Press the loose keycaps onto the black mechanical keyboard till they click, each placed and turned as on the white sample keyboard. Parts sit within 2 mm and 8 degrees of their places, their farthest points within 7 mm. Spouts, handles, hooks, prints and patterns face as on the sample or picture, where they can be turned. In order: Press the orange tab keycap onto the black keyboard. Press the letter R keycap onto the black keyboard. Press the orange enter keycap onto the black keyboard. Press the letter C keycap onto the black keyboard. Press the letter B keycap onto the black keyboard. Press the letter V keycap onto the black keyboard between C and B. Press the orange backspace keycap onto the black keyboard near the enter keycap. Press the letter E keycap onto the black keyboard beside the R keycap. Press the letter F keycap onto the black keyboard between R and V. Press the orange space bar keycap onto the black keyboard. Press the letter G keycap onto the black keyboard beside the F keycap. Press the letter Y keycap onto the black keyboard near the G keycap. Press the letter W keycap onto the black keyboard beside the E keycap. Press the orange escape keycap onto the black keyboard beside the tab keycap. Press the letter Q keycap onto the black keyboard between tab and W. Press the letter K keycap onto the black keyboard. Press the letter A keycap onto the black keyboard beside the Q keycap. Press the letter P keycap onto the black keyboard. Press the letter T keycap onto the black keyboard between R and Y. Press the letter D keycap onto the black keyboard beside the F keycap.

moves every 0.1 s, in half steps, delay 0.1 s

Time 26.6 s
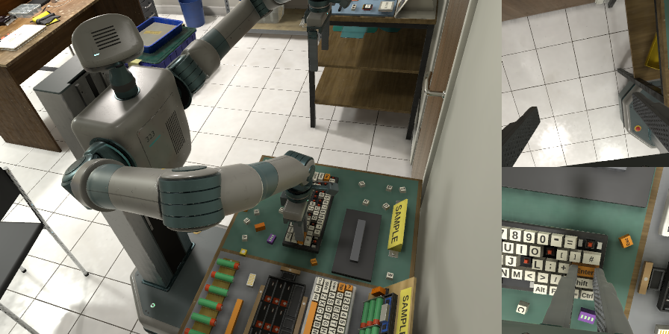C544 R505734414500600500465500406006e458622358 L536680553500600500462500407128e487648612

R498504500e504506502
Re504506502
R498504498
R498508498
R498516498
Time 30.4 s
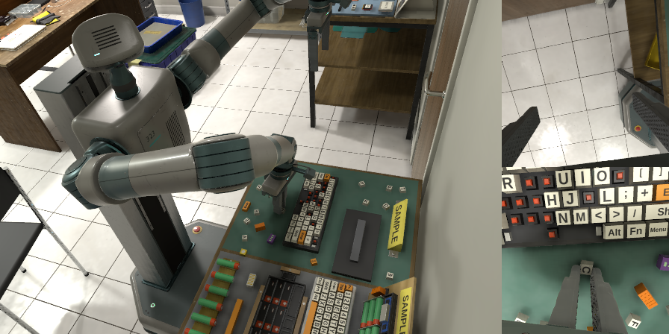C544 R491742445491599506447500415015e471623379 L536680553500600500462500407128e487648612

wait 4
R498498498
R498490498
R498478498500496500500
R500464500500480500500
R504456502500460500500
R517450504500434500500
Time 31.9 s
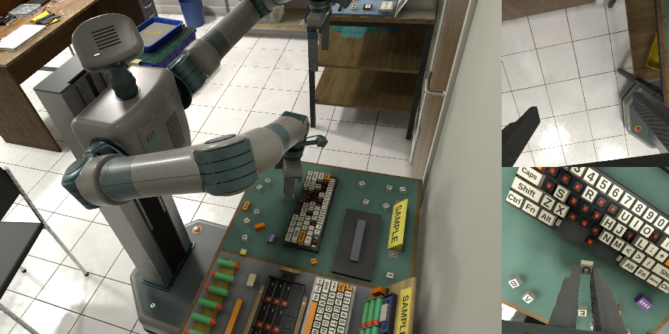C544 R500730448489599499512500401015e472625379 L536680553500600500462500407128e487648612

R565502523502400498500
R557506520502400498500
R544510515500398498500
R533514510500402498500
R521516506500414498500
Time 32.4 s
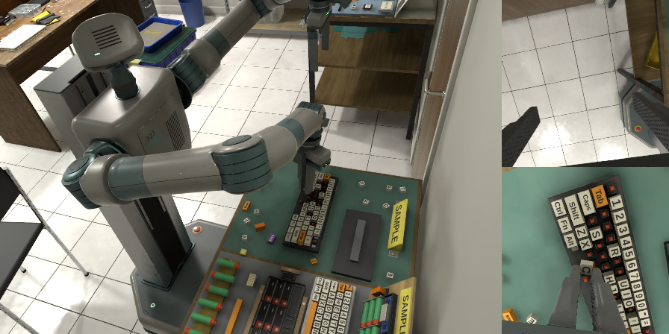C544 R513731452493599493575501433015e478634387 L536680553500600500462500407128e487648612

R510516503500434498500
R504510500500460498500
R500506498500480500500
hold
hold
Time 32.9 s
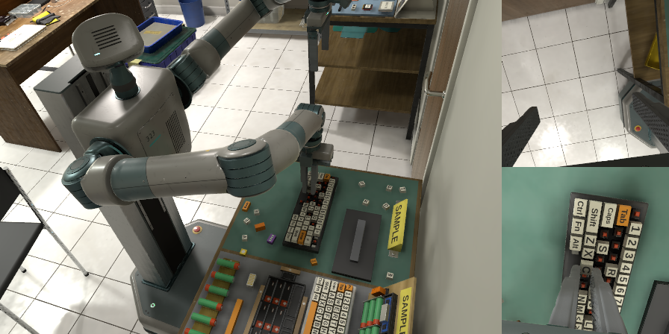C544 R515734453496599490594500465015e479638389 L536680553500600500462500407128e487648612

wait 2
R498504498
R498510498
R498512498
R498506498500500500510
R498500498500500500508
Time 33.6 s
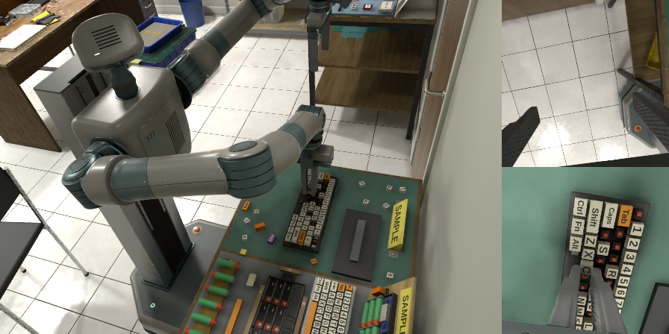C544 R515735453496599490594500466015e480639389 L536680553500600500462500407128e487648612

hold
hold
R498496500502500498500
R501492508511500495500
R502488514521500492500
R502488514519500494500
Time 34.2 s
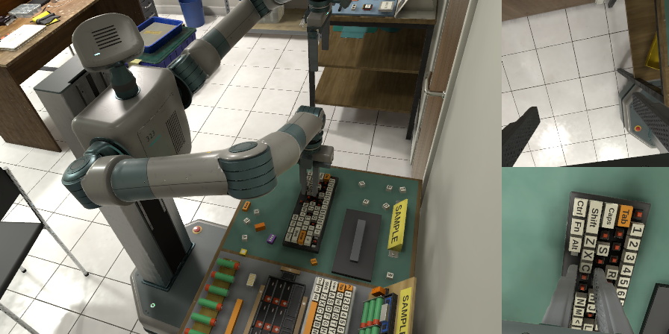C544 R515735453497600492594500466023e479639388 L536680553500600500462500407128e487648612

R499490508512500497486
hold
R498500502
R498504500
R498508498
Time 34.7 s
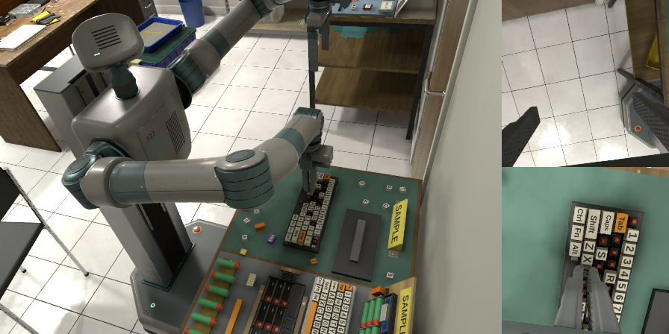C544 R516734455500600500594500466007e478640383 L536680553500600500462500407128e487648612

R498512498
R498516498
R498526500
R498532498e505516506
R498534498
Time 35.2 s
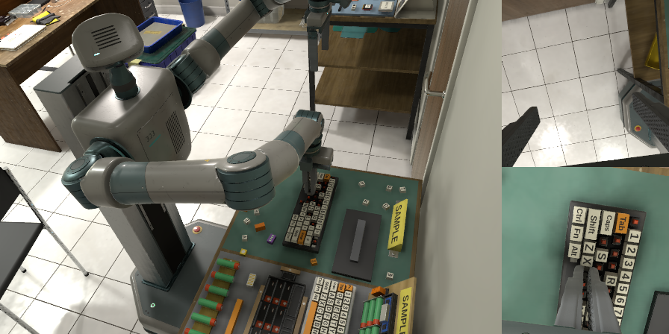C544 R516736455500600500594500466007e478641383 L536680553500600500462500407128e487648612

R498534498500500500500
hold
hold
hold
R496508498
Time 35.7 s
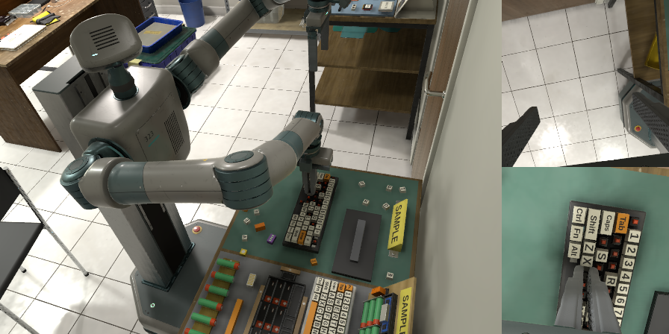C544 R516736455501600501594500466007e478641383 L535680553500600500462500407128e487648612

R494486501
R485470506
R472458515500502500519
R449458530502508498500
R430470542502516498500
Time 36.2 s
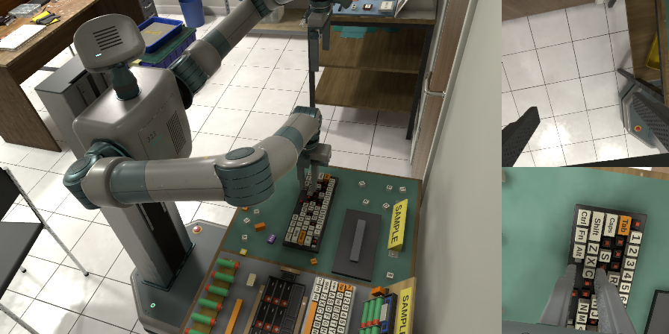C544 R514732457500600500594500465026e478638384 L536680553500600500462500407128e487648612

R418486554502526496500
R412494560504534496500
R408500563506540495500e501466542
R408506561506542495500
R414518556506542497500
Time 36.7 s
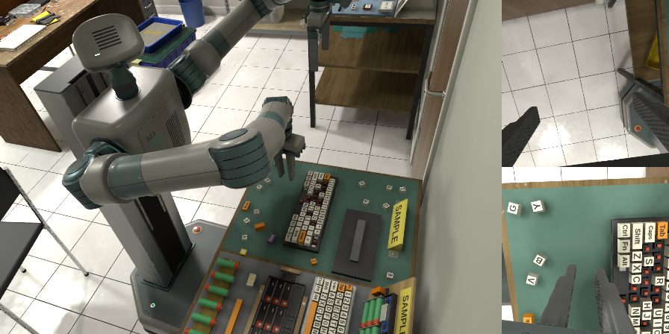C544 R497730468504600502584498446026e477631389 L536680553500600500462500407128e487648612

R427530547508542497500
R446540534508542497500
R464544522508540497500
R479540512508534497500
R491532505506528497500
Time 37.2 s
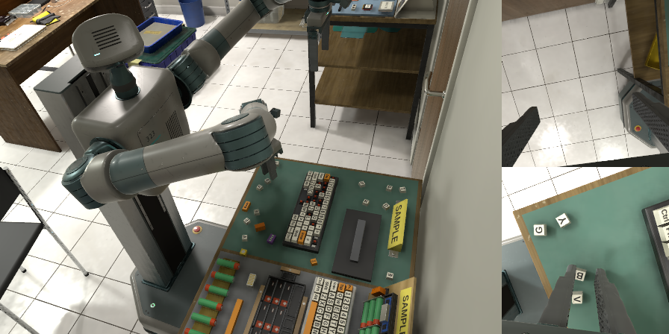C544 R485736476507600505567499426026e478629398 L536680553500600500462500407128e487648612

R494518503
R498508500
hold
hold
hold
R498504500500502500500
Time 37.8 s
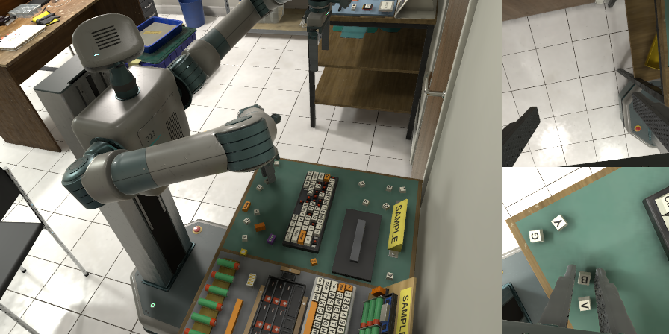C544 R484740477509599506557500418026e479631399 L536680553500600500462500407128e487648612

R498510500
R498512500
R498508500500502500486
hold
R498500498
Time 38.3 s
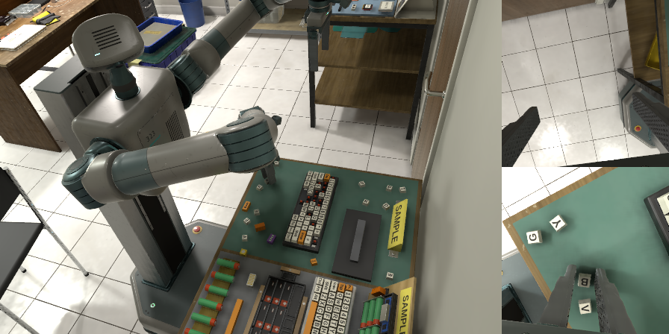C544 R484742477509599506556500417015e480632400 L536680553500600500462500407128e487648612

hold
hold
R498500498500500500497
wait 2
R498498500
R498490500e498490502
R498480500500496500500
R500466498500482500500
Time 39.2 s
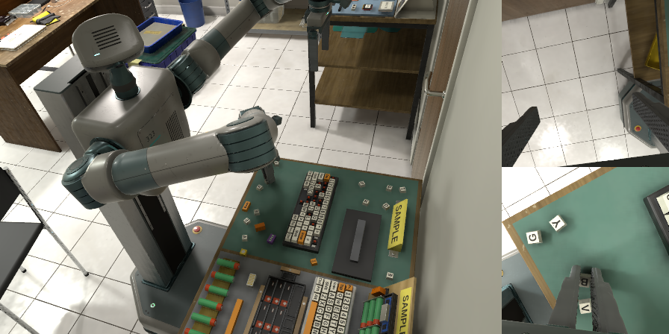C544 R484742477508599506556500417015e480632400 L536680553500600500462500407128e487648612

R501458494500462500500
R512452483500440500500
R521450473500422500500
R535458458500412500500
R544466447502406500500
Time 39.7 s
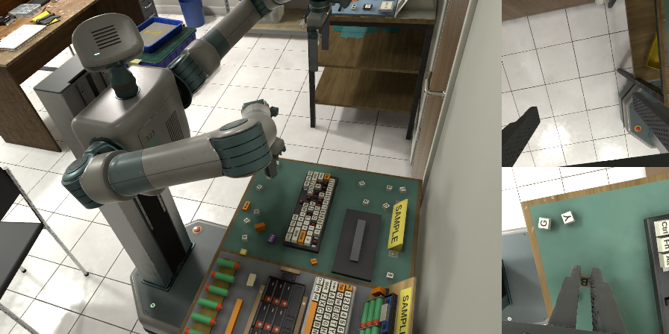C544 R487733474506599508581500442015e478629394 L536680553500600500462500407128e487648612

R553480436500406500500e487532423
R559488431500406500500e488538429
R560494429500406498500e489540439
R559498431500406498500
R553500436500404498500
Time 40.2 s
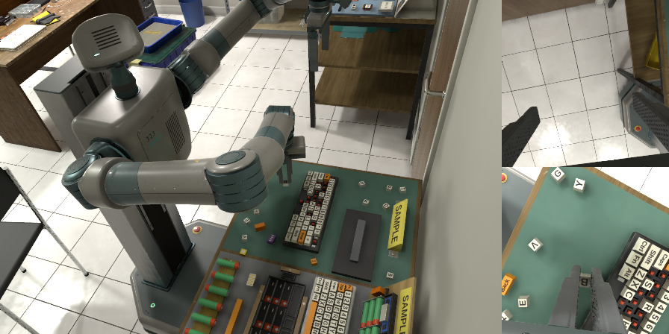C544 R499730461499599511600500505015e475635378 L536680553500600500462500407128e487648612

R548502442500404498500
R541506449500406500500
R533508456500406500500
R526512465500406500500
R519514472500408498500e509528507
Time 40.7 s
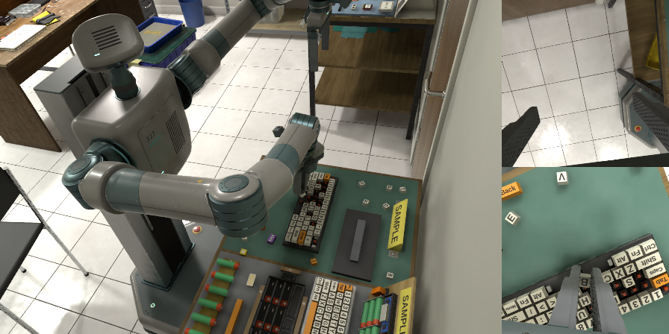C544 R508731450492599508575500567015e474645371 L536680553500600500462500407128e487648612

R512516481500420498500
R505514489500438498500
R500510496500462498500
R498504498
hold
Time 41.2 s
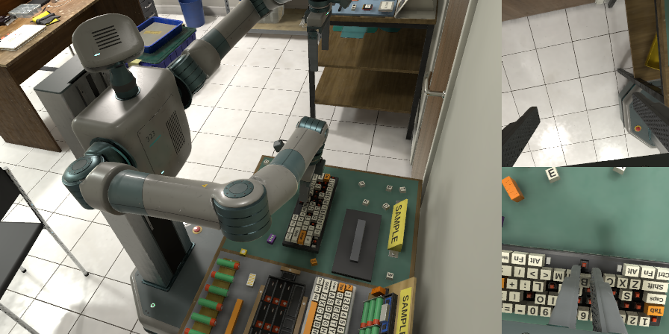C544 R511734447490599504536500593015e476649372 L536680553500600500462500407128e487648612

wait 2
R498506498500500500500
R498512500
hold
R498506500500498500508
R498500498
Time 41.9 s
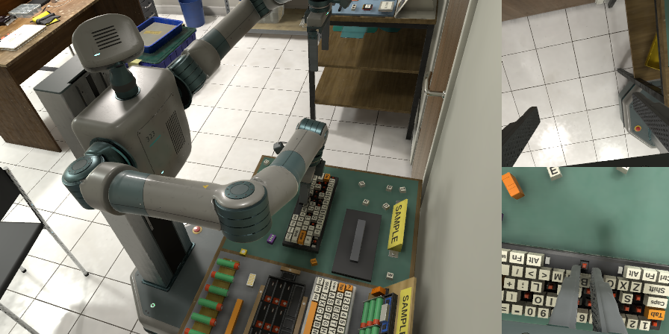C544 R511735447490599504535500594015e476650372 L536680553500600500462500407128e487648612

hold
hold
R498496498500500498500
R506492495497500488500
R511488493492500479500
R511486495
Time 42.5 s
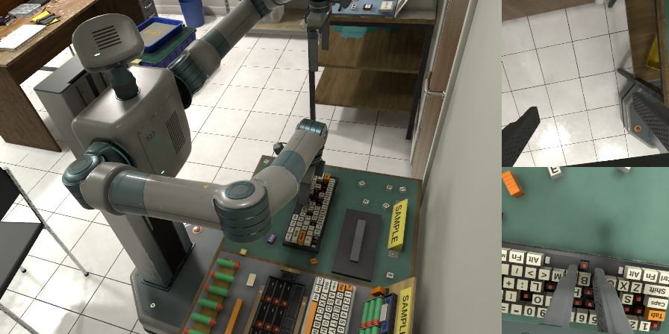C544 R511736447492600504534500594023e476650372 L536680553500600500462500407128e487648612

R506488497495500489486
R502494498
R500500498
R498504498
R498508500
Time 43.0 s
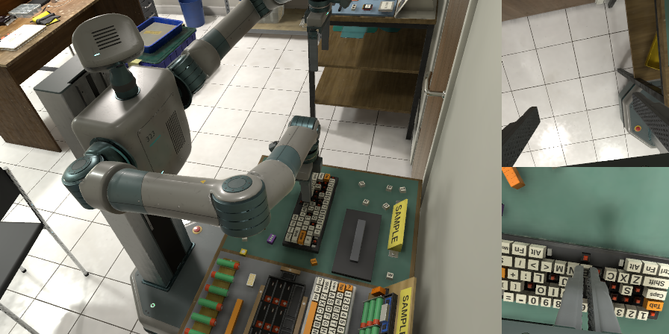C544 R513734446500600500534500594007e475647372 L536680553500600500462500407128e487648612

R498512500
R498518500
R498526498
R498532498
R498534498
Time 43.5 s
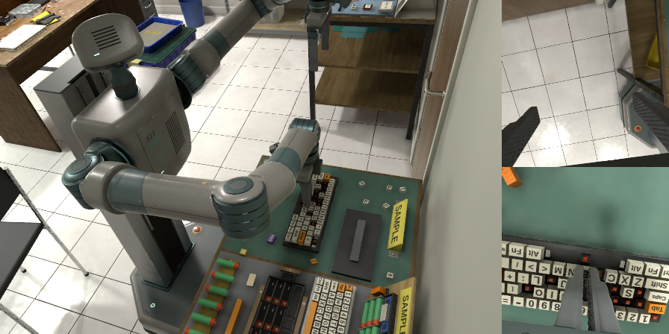C544 R513736446500600500534500594007e476648372 L536680553500600500462500407128e487648612

R498534498
hold
hold
hold
hold
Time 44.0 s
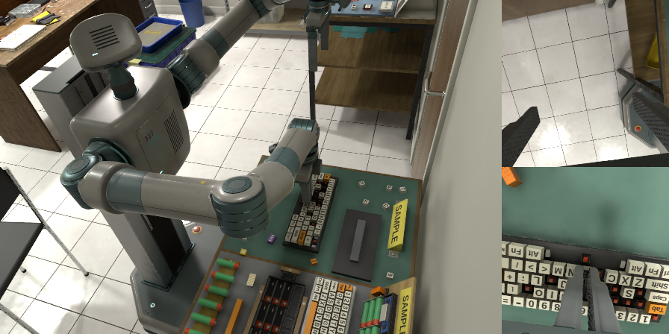C544 R513736446501600499534501594007e476648373 L535680553500600500462500407128e487648612

R496508498
R494486501
R481470508e496478500
R460456521502502500519e494464503
R430456540502506498500e497458512
R406470555500512496500
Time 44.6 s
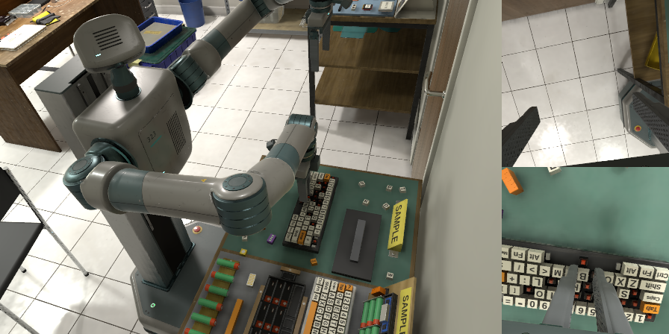C544 R510732448500600500534500594026e475646373 L536680553500600500462500407128e487648612

R391486565498518496500
R385498567495522494500
R387508565495526494500
R392520562495528494500
R411536550497528492500e522500572
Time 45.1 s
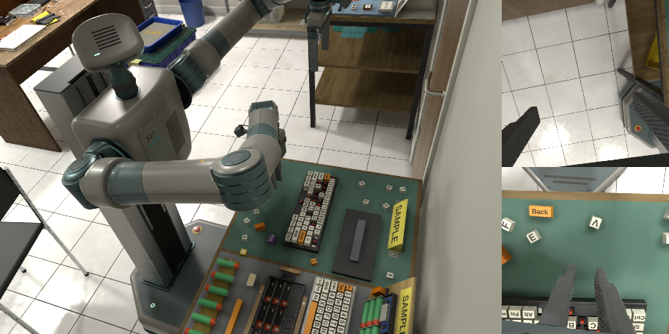C544 R488730462504600497547501588026e477638381 L536680553500600500462500407128e487648612

R436548535497528492500e521512564
R462550518497524494500e517518544
R481542508500518496500e512520531
R492526503500510498500e506512517
Re503510508
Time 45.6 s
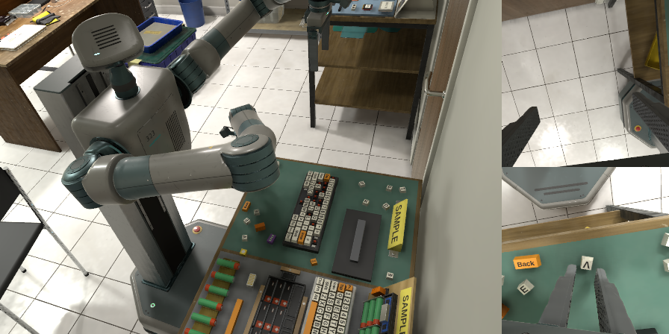C544 R477739468508600494561500579026e481639394 L536680553500600500462500407128e487648612

hold
hold
hold
R498506498
R498512498
R498512498
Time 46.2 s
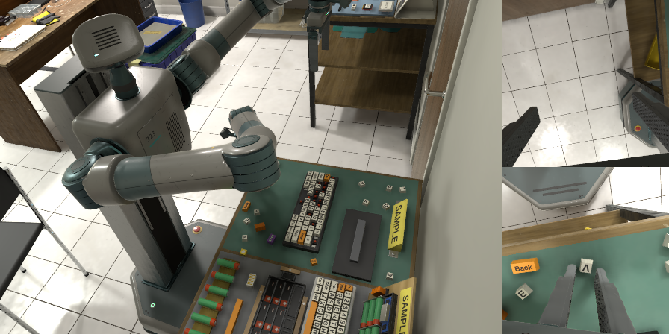C544 R477740468508599494562500578026e481641394 L536680553500600500462500407128e487648612

R498508498
hold
hold
hold
R498498498500500500486
hold
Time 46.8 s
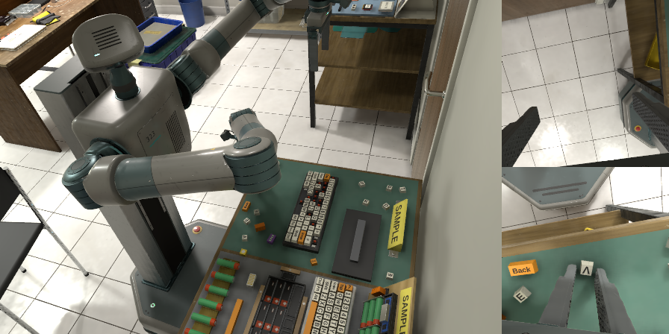C544 R477742468508599494562500578026e482642395 L536680553500600500462500407128e487648612

hold
hold
R498490500
R500474500500500498497
R509454495500498498500
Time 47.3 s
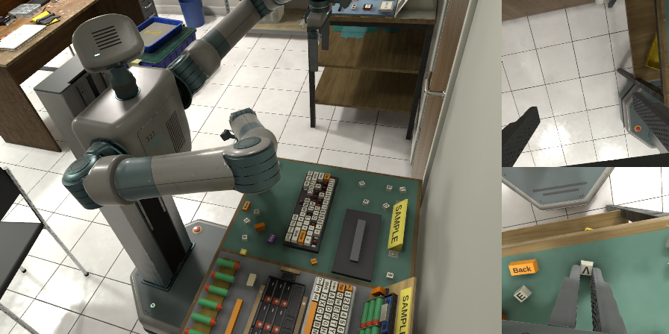C544 R477742468508599494562500578015e482642394 L536680553500600500462500407128e487648612

R524438485500494500500
R549438474500488500500
R578448461500484500500
R599466453500480500500
R611482447500480500500e486506447
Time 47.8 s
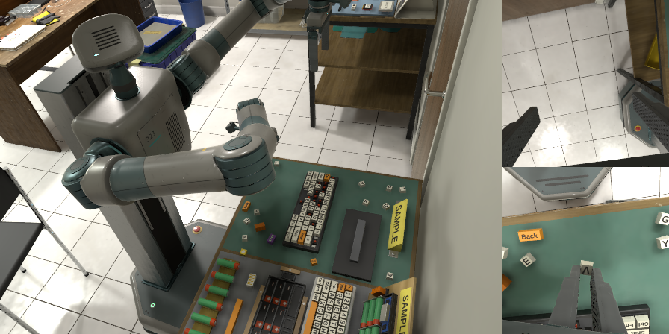C544 R484732465508599494558500581015e479636389 L536680553500600500462500407128e487648612

R613494445500478500500
R609500447500478498500
R597504453500478498500
R582510459500478498500
R563516469500480498500
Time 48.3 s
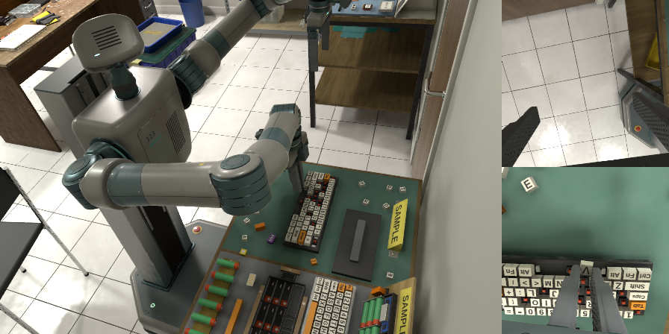C544 R509730453509600496543500590015e476639379 L536680553500600500462500407128e487648612

R538520480500482498500
R519518490500488498500
hold
hold
R498500500
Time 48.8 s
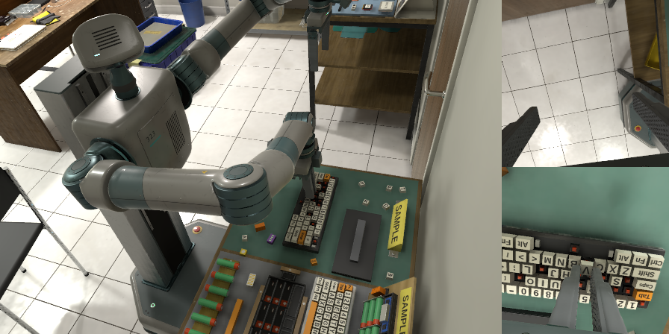C544 R516734450510599497534500594015e477643377 L536680553500600500462500407128e487648612

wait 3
R498506498
R498512500
R498512500
R498506500500500500508
hold
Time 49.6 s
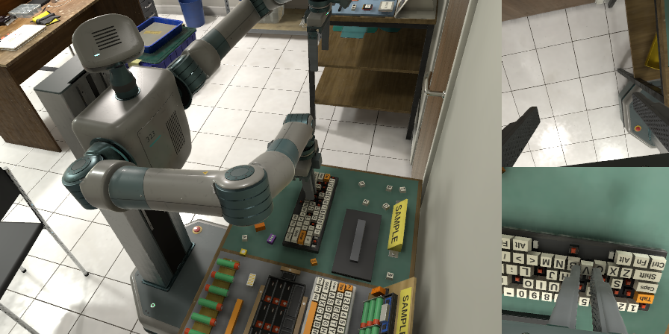C544 R516736450510599497534500594015e477645377 L536680553500600500462500407128e487648612

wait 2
R496496498
R490492501505500509500
R482488504508500519500
R484488504508500519500
R490490501503500512485
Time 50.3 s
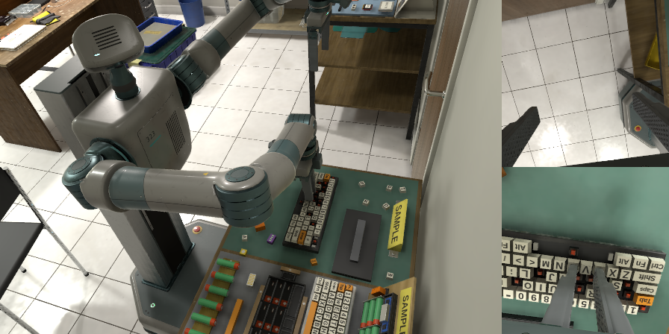C544 R515735450505600498534500594023e477646377 L536680553500600500462500407128e487648612

R494494501
R496500500
R496504500
R498508498
R498510498
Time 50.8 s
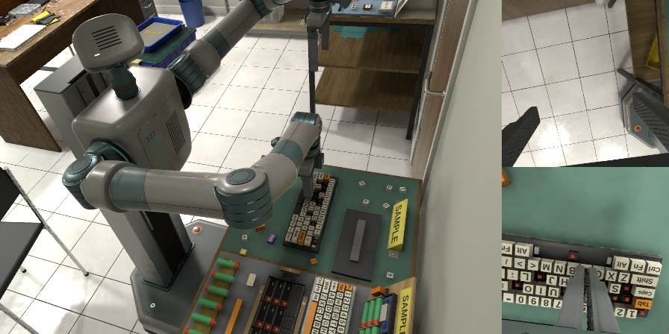C544 R514734451500600500534500594005e477647377 L536680553500600500462500407128e487648612

R498516498
R498526500
R498532500e504518504
R498536498e504518504
hold
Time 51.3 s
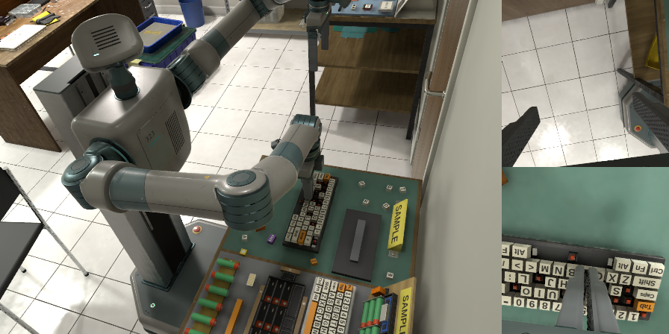C544 R514736451501600500535500594005e477648377 L535680553500600500462500407128e487648612

hold
hold
hold
hold
R498510498
R494486499
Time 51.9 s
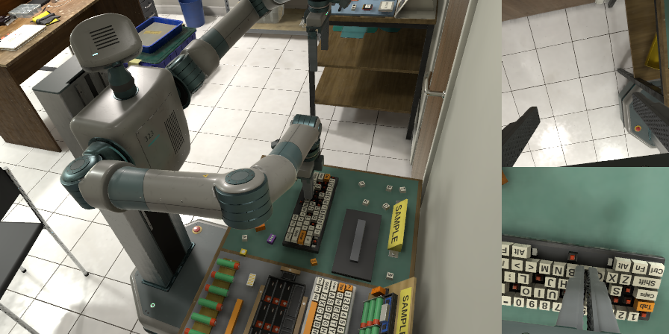C544 R514736451501600500535500594005e477647377 L535680553500600500462500407128e487648612

R480470498
R458458499502500500539
R425458498500500498500
R401470497500500496500
R385484497498502496500e481464476
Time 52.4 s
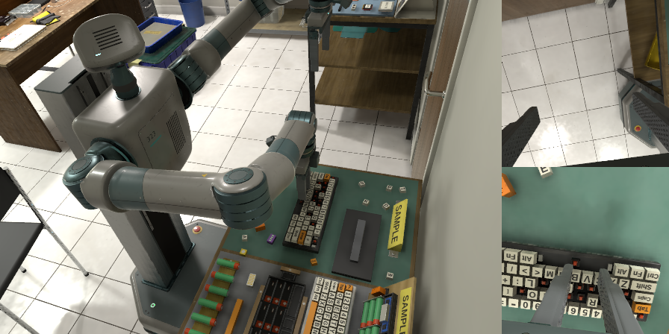C544 R509731451500600500534500594044e476643375 L536680553500600500462500407128e487648612

R377494496498502496500
R373500496497504494500
R371504497497504494500
R377512498497504494500
R387522497498502496500
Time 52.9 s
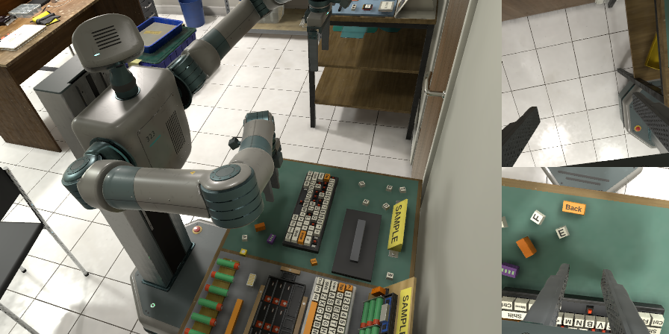C544 R487730450504600498536500593044e472637371 L536680553500600500462500407128e487648612

R411538498498502496500e514514519
R435548497500502496500e515524524
R464548498500502496500
R482538498500502496500
R494522499
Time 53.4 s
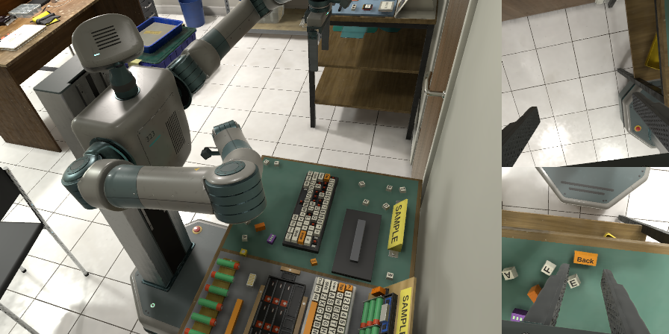C544 R467737450509600497538500593044e474639374 L536680553500600500462500407128e487648612

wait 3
R498500498
hold
hold
R496506500
R496512500
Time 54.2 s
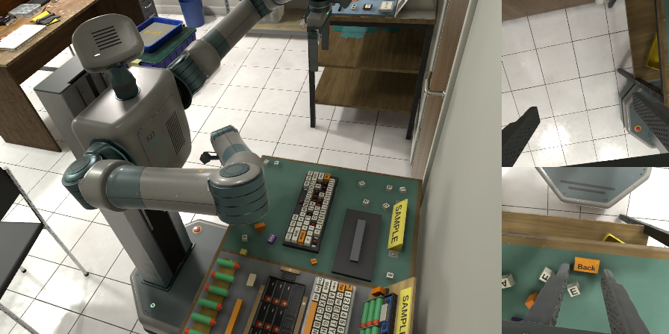C544 R467740450510599496538500592044e475641375 L536680553500600500462500407128e487648612

R498512500
R500508498500500500486
hold
hold
hold
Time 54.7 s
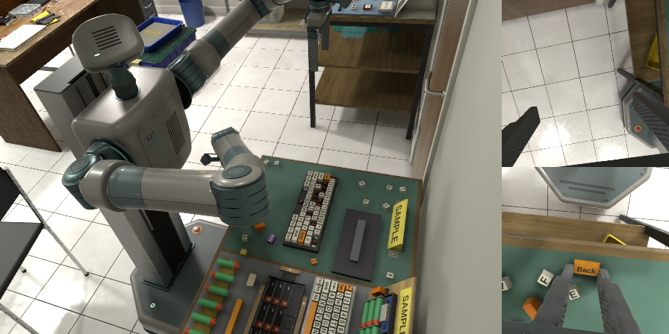C544 R467742450509599496538500592033e476643375 L536680553500600500462500407128e487648612

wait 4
R498498498
R498492498
R498482498500504498500
R500468498500518498500
R501460494500538500500
R509454487500562500500
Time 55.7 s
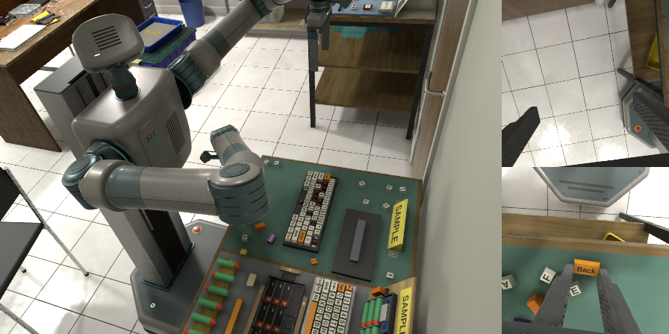C544 R467739449510599496543499590033e475641375 L536680553500600500462500407128e487648612

R520454478500580500500e484466482
R534458466500592500500e479468474
R547466454500596500500e474472463
R556476445500596500500
R564486440500596500500
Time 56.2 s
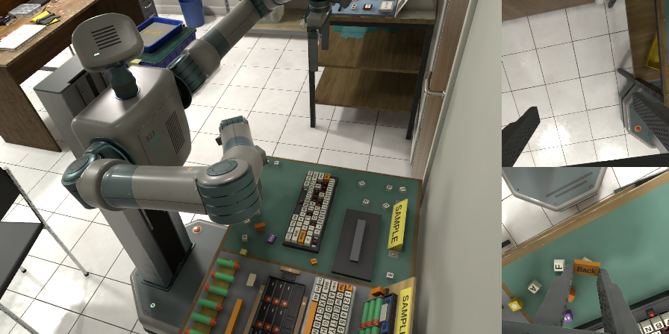C544 R472731445506599492583500557033e472634371 L536680553500600500462500407128e487648612

R567492438500596500500
R569496436500596500500
R569498436500596498500e480504464
R567498436500596498500e480502468
R569498438500596498500e483502474
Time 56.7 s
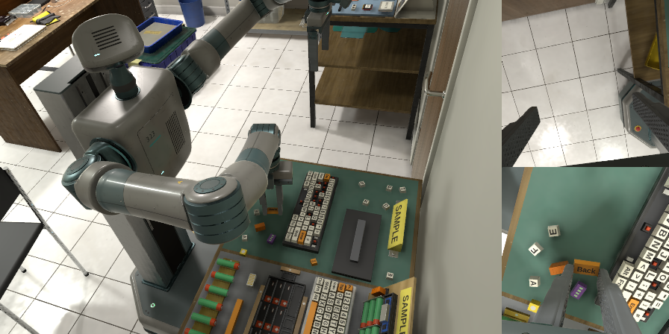C544 R488730431498599490599500483033e466635361 L536680553500600500462500407128e487648612

R567498438500594500500e488506479
R566498440500594500500
R562500445500594498500
R555502450498596498500
R549502456500596498500
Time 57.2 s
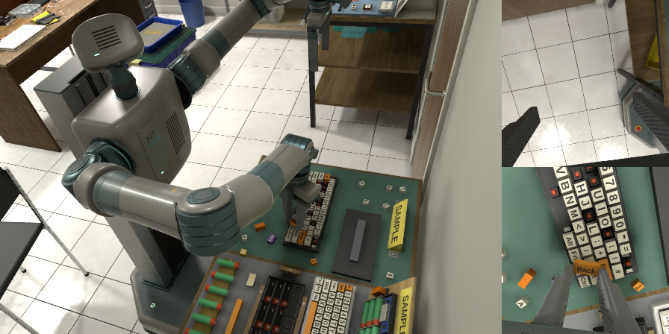C544 R502730419492599494565501424033e463635356 L536680553500600500462500407128e487648612

R544504461500596498500e497504494
R537508468500596498500e495502493
R529510475500596500500e500502498
R522514483500592500500
R513514488500580500500
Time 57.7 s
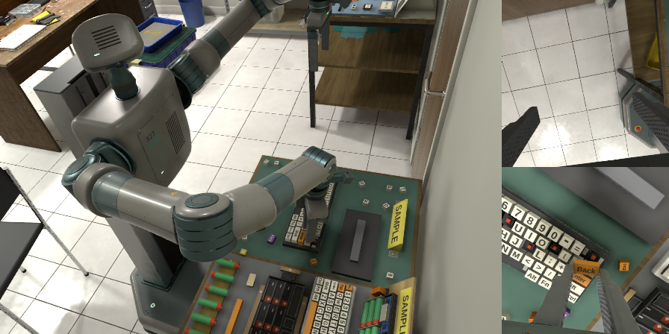C544 R511731411489599500501500400033e462636354 L536680553500600500462500407128e487648612

R506514495500562498500
R500508498500538498500
hold
R498500500500506500500
hold
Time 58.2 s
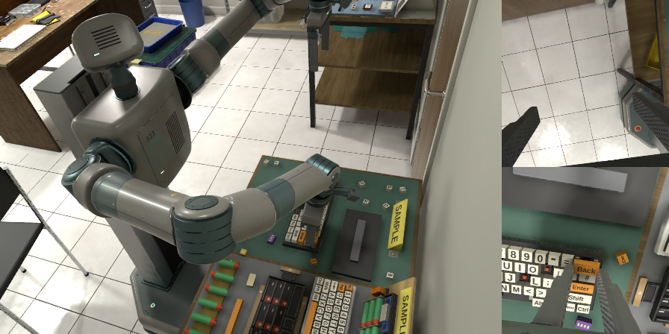C544 R512734411491599504466500406033e461636353 L536680553500600500462500407128e487648612

hold
R498498498
R498502498
R498510498
R498514498
hold
